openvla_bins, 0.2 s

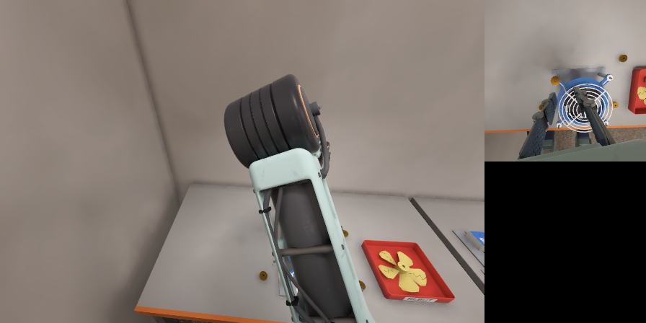R 200 196 715, 1 81 58, 99 -9 11, 42. Base. Camera 1574, 0 -81 -58

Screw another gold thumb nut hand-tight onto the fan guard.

162 142 108 127 72 90 77 128 128 128
